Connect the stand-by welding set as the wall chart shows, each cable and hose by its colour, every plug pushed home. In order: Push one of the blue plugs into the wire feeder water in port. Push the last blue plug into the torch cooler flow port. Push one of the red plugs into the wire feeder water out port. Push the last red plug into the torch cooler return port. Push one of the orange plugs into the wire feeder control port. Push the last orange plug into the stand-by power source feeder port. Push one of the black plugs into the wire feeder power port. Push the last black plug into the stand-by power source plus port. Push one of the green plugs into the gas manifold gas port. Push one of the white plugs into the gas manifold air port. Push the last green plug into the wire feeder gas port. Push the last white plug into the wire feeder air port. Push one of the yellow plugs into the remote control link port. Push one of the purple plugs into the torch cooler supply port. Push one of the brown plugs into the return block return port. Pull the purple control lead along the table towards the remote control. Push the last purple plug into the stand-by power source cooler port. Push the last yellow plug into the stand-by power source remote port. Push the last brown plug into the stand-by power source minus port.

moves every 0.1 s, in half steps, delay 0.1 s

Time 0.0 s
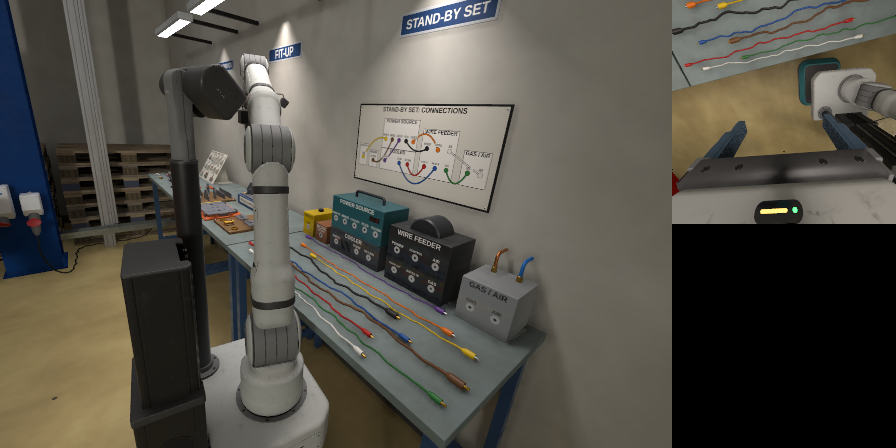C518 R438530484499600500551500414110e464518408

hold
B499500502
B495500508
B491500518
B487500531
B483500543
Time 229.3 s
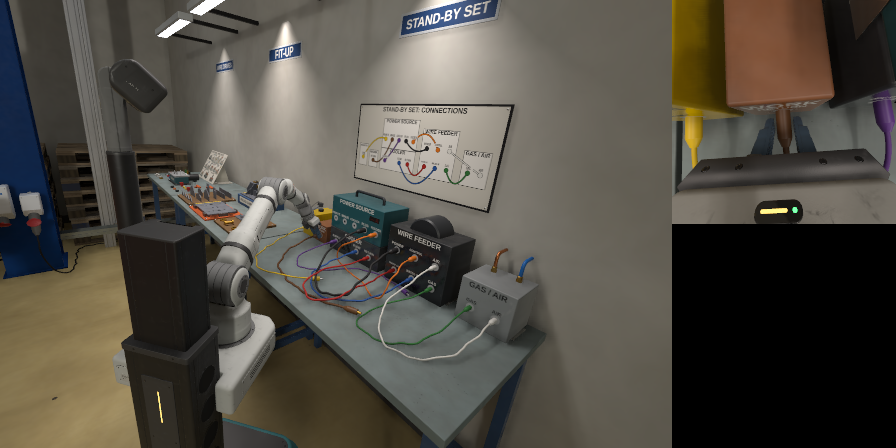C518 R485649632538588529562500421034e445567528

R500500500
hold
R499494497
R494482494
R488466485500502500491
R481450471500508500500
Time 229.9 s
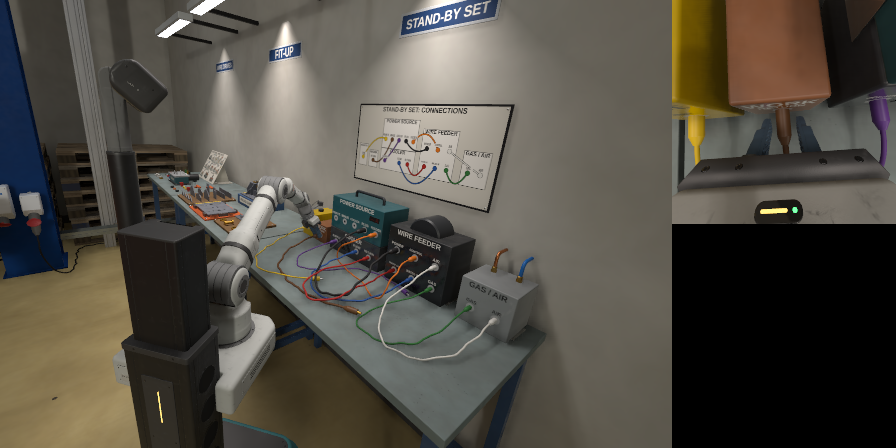C518 R484645630538588529561500421034e444564527

R480444451498514503500
R489454426496518507500
R500470405495524508500
R507482395495528508500
R508490393496528509500
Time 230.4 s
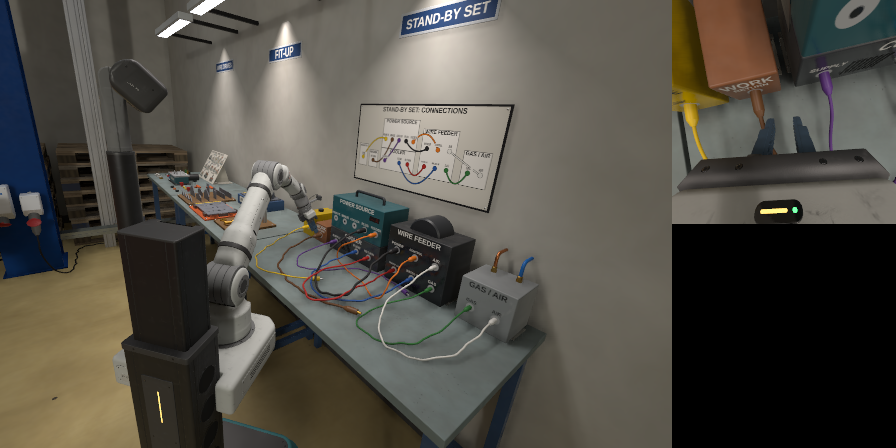C518 R482635609537591519545500411025e442547514

R508494393496528509500
R508492393495530511500
R506490392495532511500
R506492392497532512500
R513498393497530512500
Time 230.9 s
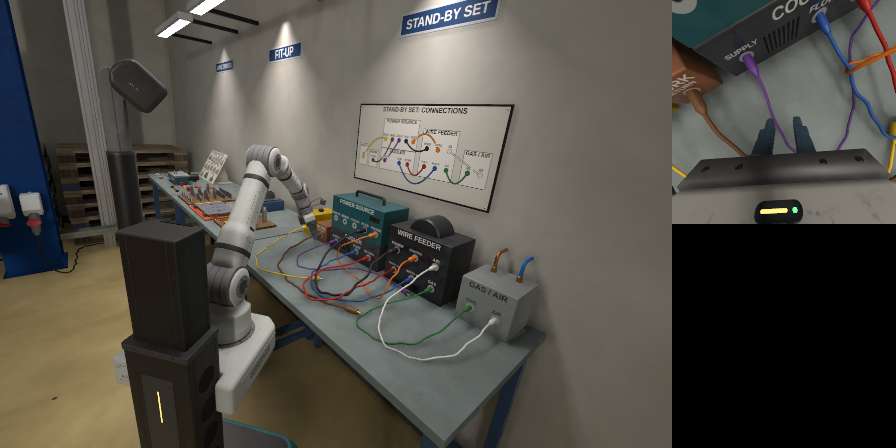C518 R484633581532594507519501402025e442534497

R520508396498528511500
R527524401498528511500
R531534408498526511500
R533540421499524509500
R529538438500518507500
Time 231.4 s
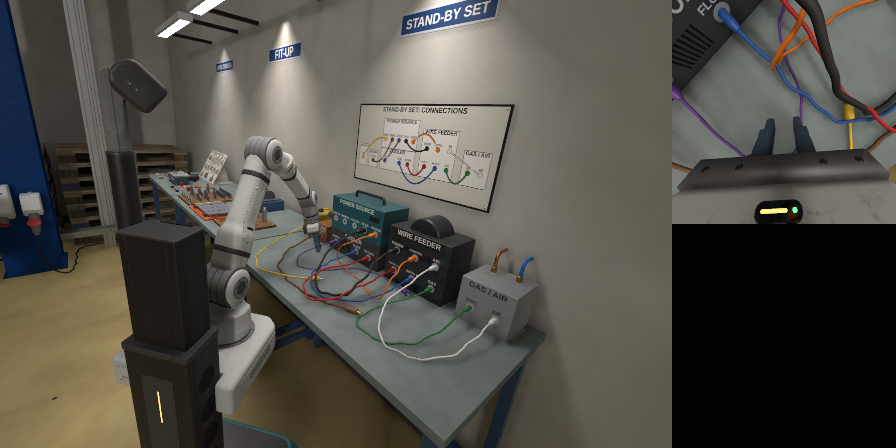C518 R491639555524597499495501400025e446529487

R521530457499512504500
R512522474499508502500
R505512489
hold
hold
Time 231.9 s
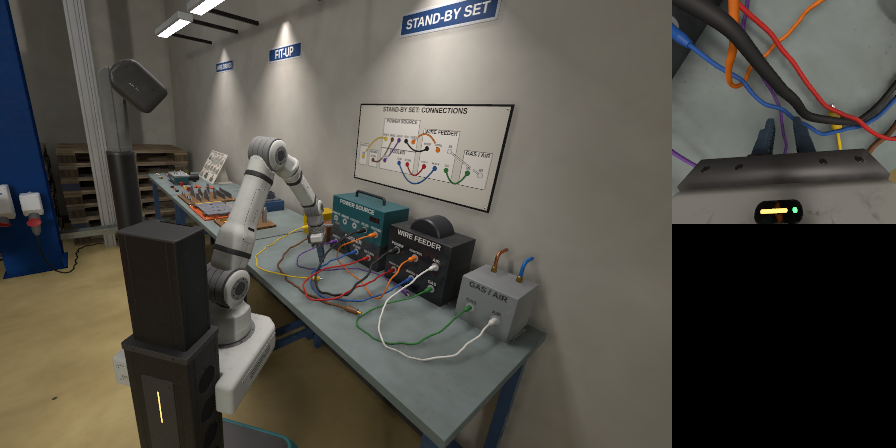C518 R494644549521598498488500401025e448529486

hold
R491510503502498501500
R480522508501496503500
R475532510499494502500
R475534510499492502500
R482534505
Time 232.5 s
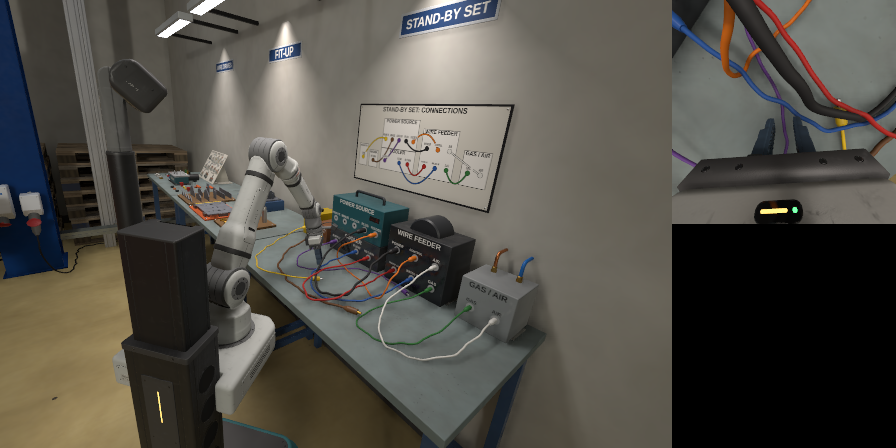C518 R490650551520598498492500400025e448531489

R494530501
R500524500
R500516500
R500508500
hold
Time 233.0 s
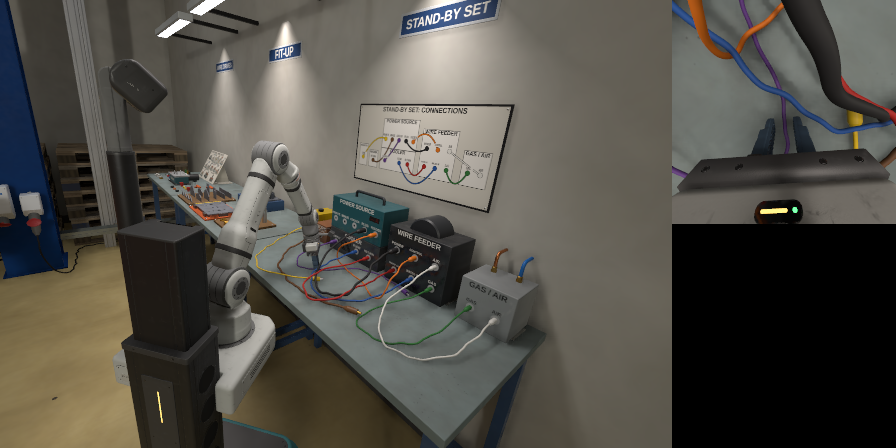C518 R489656551520598499493500400025e449533493

hold
R500500500500500500475
hold
hold
hold
hold
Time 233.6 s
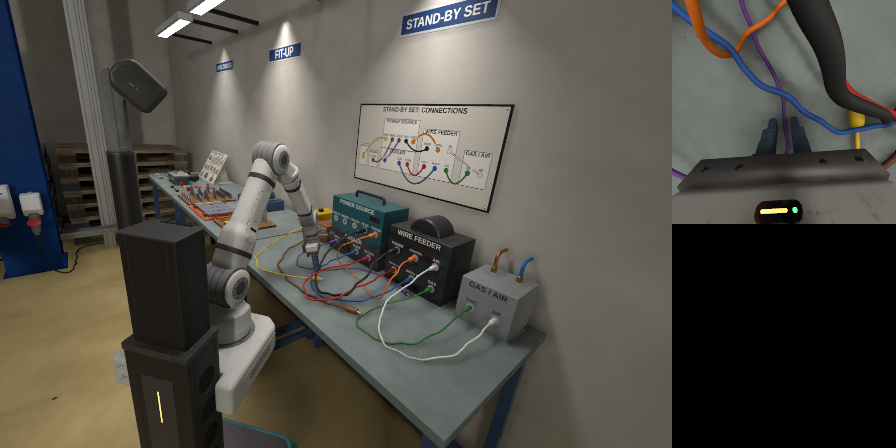C518 R489656551520598499493500400009e449533493

hold
R500496500
R500484500
R499472502
R492474509500502500500
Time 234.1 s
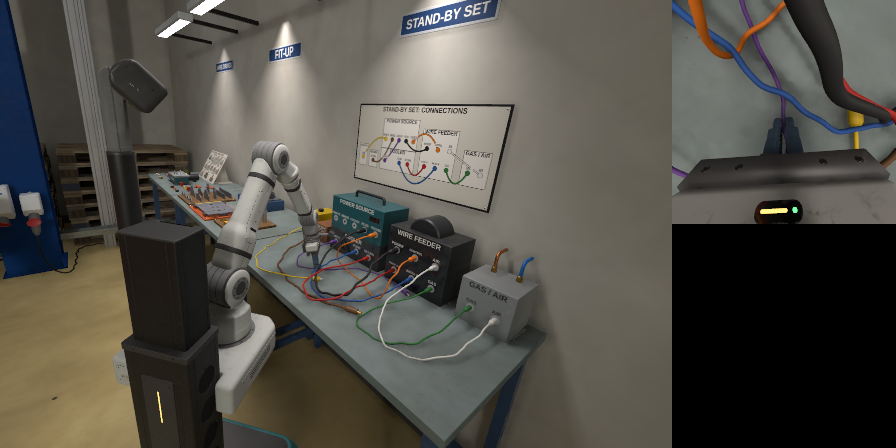C518 R489654551520598499493500400005e449531491

R482484520500506500500
R468492541500510500500
R455492557500514500500
R449492567500516500500
R448494569500518500500
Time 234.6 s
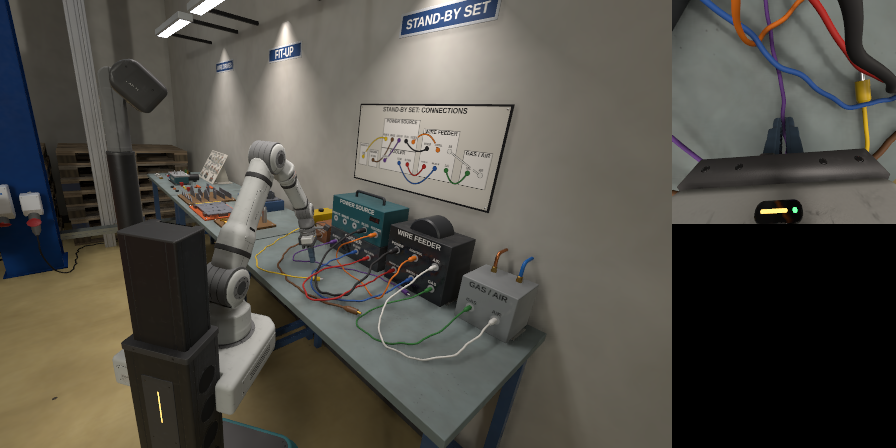C518 R481650561520598497484500401005e444534497

R448498569500520500500
R448500569501522498500
R446500568503522499500
R446498568502520501500
R448500569500520500500
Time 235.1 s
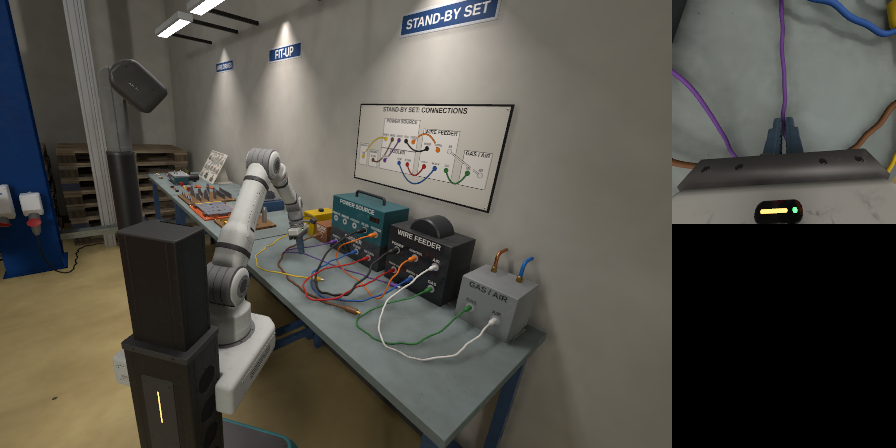C518 R466650580519598493465500406005e439542509

R447502570500520500500
R447502570502520501500
R448502569502520501500
R449502567500520500500
R448504564500516500500
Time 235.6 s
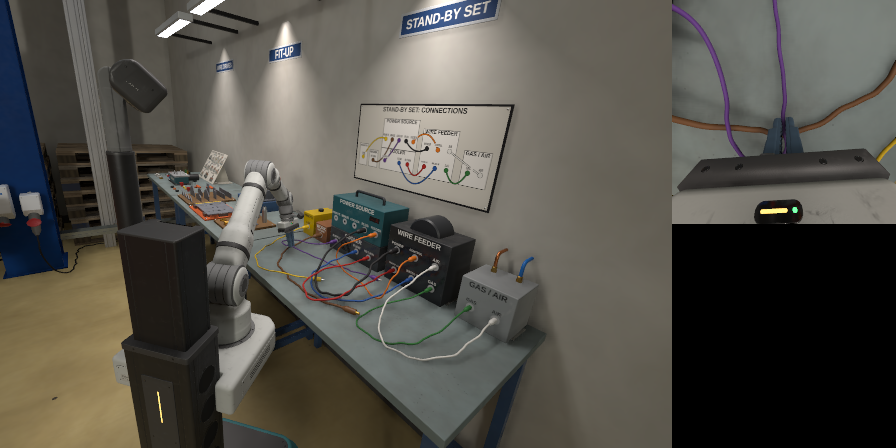C518 R452650598517598489448500414005e433555522

R459504552501512498500
R471504536503508499500
R488508518502504501500
R497514505
R500512500
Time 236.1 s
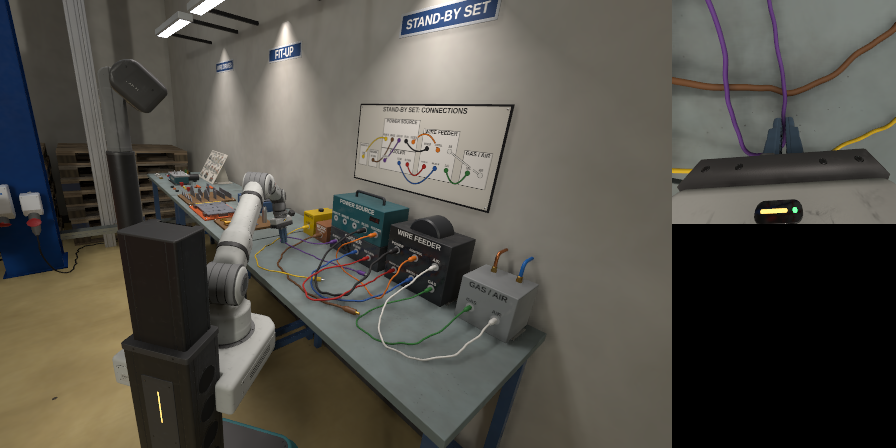C518 R444652609516598488441500419005e430564528

hold
hold
hold
hold
R500500500500500500540
R500500500500500500540
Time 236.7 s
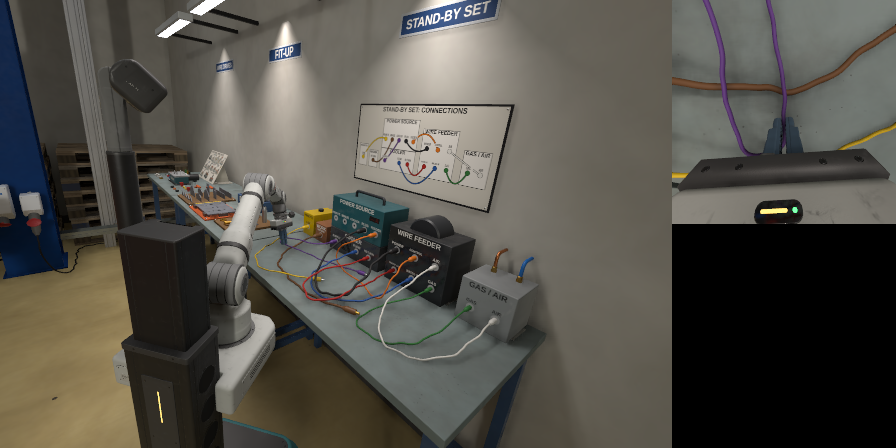C518 R444653609516598488441500419005e430564528

R500500500500500500540
R500500500500500500540
R500498500500500500540
R500498500500500500540
R500500500500500500540
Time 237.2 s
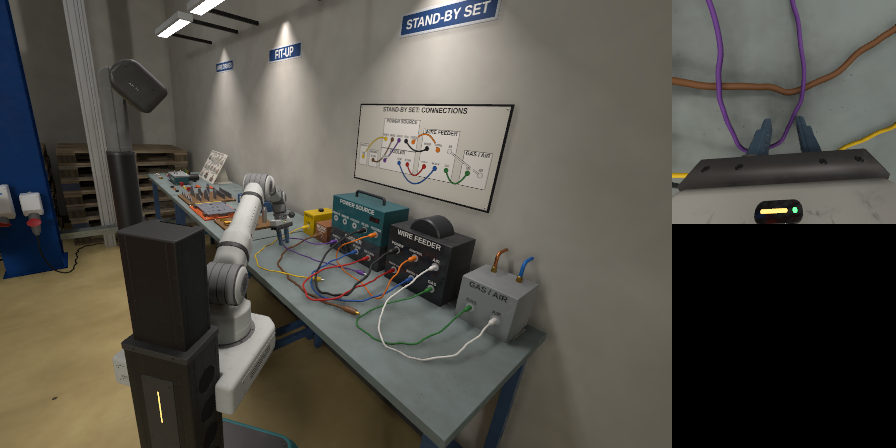C518 R444653609516598488441500419043e430564529

R500500500500500500540
R500500500500500500535
hold
hold
hold
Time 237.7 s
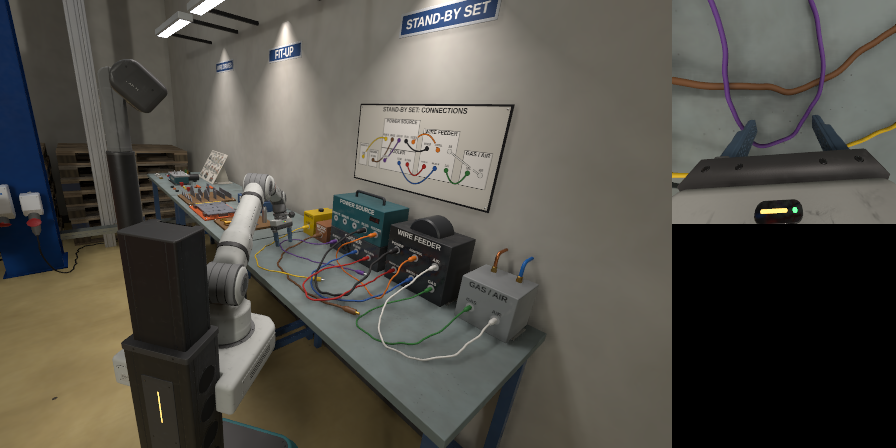C518 R444653609516598488441500419087e430564529

hold
hold
R498490499
R496476502
R492456504
R490440508
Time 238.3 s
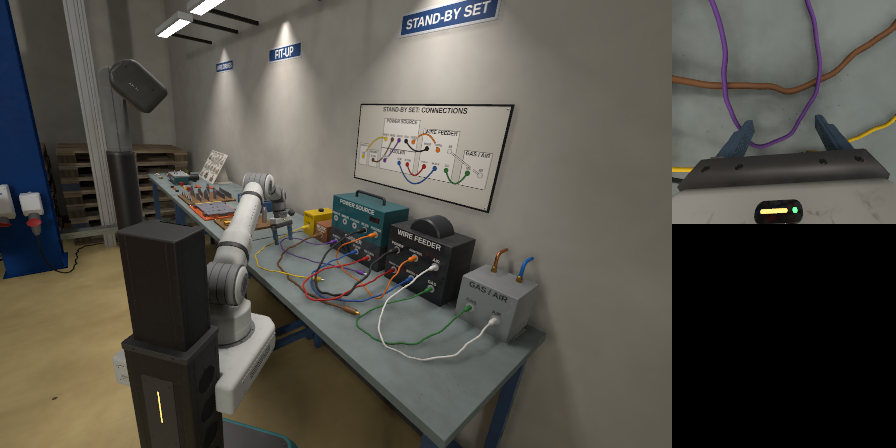C518 R443648609516598488441500419087e430563528

R488430507500500500460
R487426508500500500460
R495426504500500500460
R509426497500498500460
R535434480500496500460
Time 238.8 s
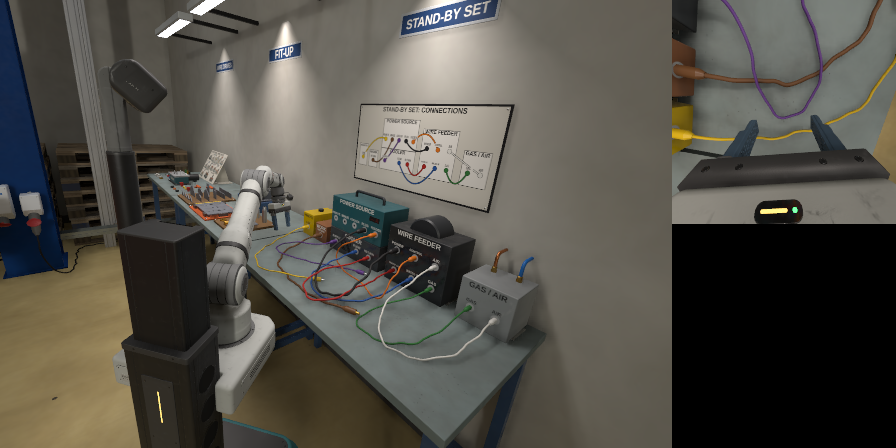C518 R442629611516598488442500419066e429559525

R560450460500496500460
R577468448500496500500
R585486443500496500500
R586504442498496499500
R586514439498496499500
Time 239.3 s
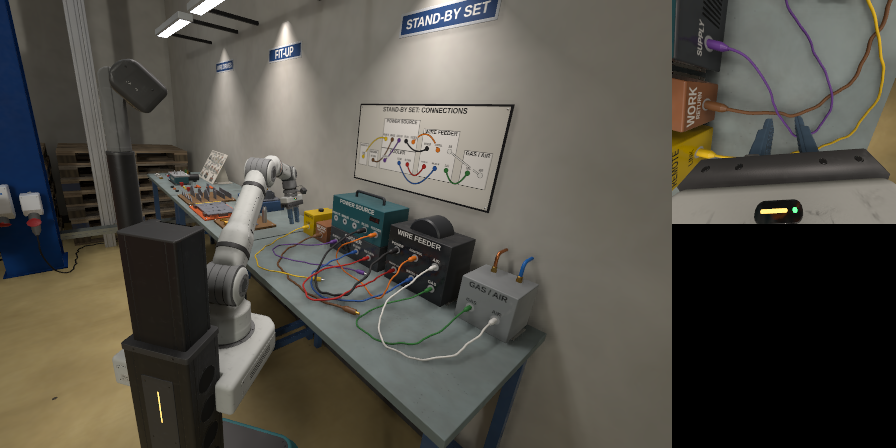C518 R462622597517598489445500417026e438547514

R583522439500494500500
R582526441500494500500
R583532442498494499500
R581536443498496499500
R578538443500496500500
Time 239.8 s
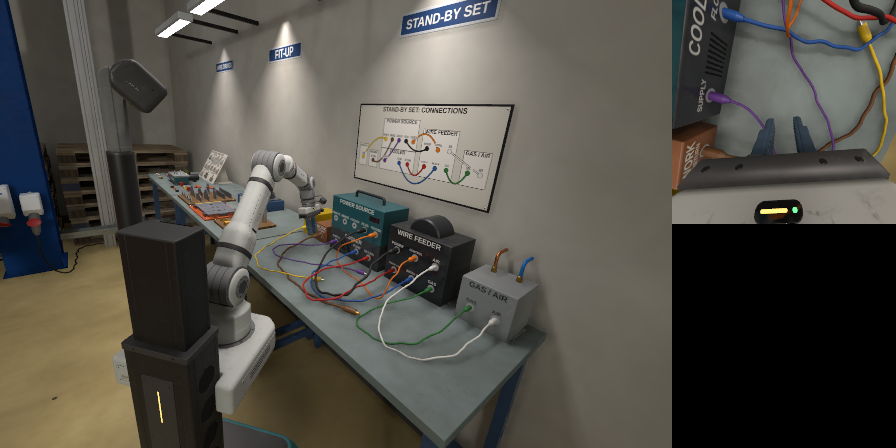C518 R484630582518598489449500414026e447540505

R578542443500496500500
R575544448500496500500
R566542455500496500500
R551536462
R535528473500498500500
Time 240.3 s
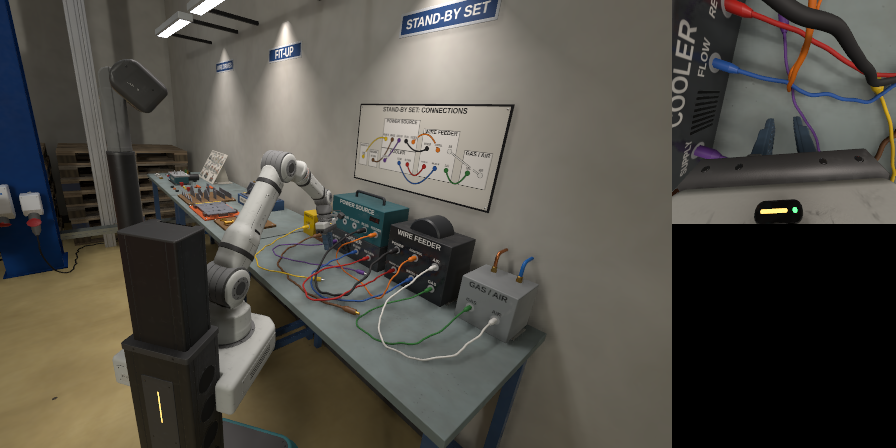C518 R503641568517598490452500412026e455540501

R519518486
R508508496
hold
hold
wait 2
R497502498500494500500
